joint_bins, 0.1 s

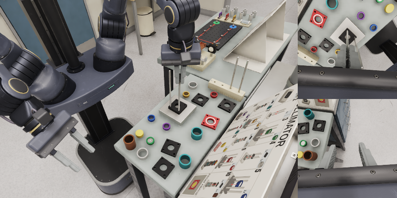R joints -16 14 -23 117 22 13 129, 510 -217 177, 60 22 -77, 35 -94 0, 48. L joints -28 32 -22 83 -9 70 146, 507 156 200, -1 0 -100, -72 -69 0, 5. Torso joints 584. Base. Camera 834 -220 630, -56 41 -72, 67 74 -9

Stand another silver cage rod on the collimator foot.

128 128 128 128 128 128 128 110 128 128 128 128 128 127 128 5 128 128 128 128
